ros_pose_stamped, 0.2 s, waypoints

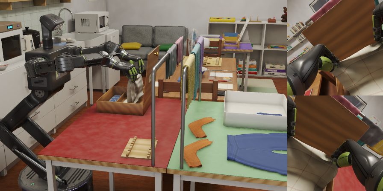R 598 -65 980, 41 13 -90, 91 1 41, 0, tips 15 37 125, 21 50 125, 5 49 125, -12 46 122, -28 49 109. L 595 106 982, 42 -12 -90, -91 0 -42, 0, tips 15 -35 126, 21 -48 125, 3 -48 126, -12 -47 122, -27 -49 109. Base. Camera 1121 -2053 1527, -22 93 -30, 97 23 -1
right_pose: {position: {x: 0.5982, y: -0.0654, z: 0.9797}, orientation: {x: 0.678, y: 0.702, z: 0.194, w: 0.105}}
right_gripper: {position: 0.0000}
right_thumb: {thumb_x: 0.0149, thumb_y: 0.0366, thumb_z: 0.1248}
right_index: {index_x: 0.0209, index_y: 0.0498, index_z: 0.1255}
right_middle: {middle_x: 0.0045, middle_y: 0.0489, middle_z: 0.1248}
right_ring: {ring_x: -0.0124, ring_y: 0.0464, ring_z: 0.1219}
right_little: {little_x: -0.0276, little_y: 0.0487, little_z: 0.1095}
left_pose: {position: {x: 0.5953, y: 0.1061, z: 0.9825}, orientation: {x: -0.680, y: 0.698, z: -0.195, w: 0.111}}
left_gripper: {position: 0.0000}
left_thumb: {thumb_x: 0.0153, thumb_y: -0.0349, thumb_z: 0.1256}
left_index: {index_x: 0.0212, index_y: -0.0477, index_z: 0.1248}
left_middle: {middle_x: 0.0031, middle_y: -0.0481, middle_z: 0.1262}
left_ring: {ring_x: -0.0124, ring_y: -0.0473, ring_z: 0.1215}
left_little: {little_x: -0.0272, little_y: -0.0487, little_z: 0.1093}
base: {forward: 0.0000, left: 0.0000, turn_left: 0.000}

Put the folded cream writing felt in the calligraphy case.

right_pose: {position: {x: 0.6133, y: -0.0656, z: 0.9655}, orientation: {x: 0.677, y: 0.700, z: 0.199, w: 0.108}}
right_thumb: {thumb_x: 0.0170, thumb_y: 0.0550, thumb_z: 0.1179}
right_index: {index_x: 0.0197, index_y: 0.0381, index_z: 0.1212}
right_middle: {middle_x: 0.0047, middle_y: 0.0461, middle_z: 0.1235}
left_pose: {position: {x: 0.6114, y: 0.1062, z: 0.9689}, orientation: {x: -0.678, y: 0.697, z: -0.201, w: 0.116}}
left_thumb: {thumb_x: 0.0166, thumb_y: -0.0557, thumb_z: 0.1186}
left_index: {index_x: 0.0199, index_y: -0.0388, index_z: 0.1215}
left_middle: {middle_x: 0.0042, middle_y: -0.0426, middle_z: 0.1229}
left_ring: {ring_x: -0.0125, ring_y: -0.0472, ring_z: 0.1216}
left_little: {little_x: -0.0271, little_y: -0.0495, little_z: 0.1093}
base: {forward: 0.0000, left: -0.0001, turn_left: 0.000}
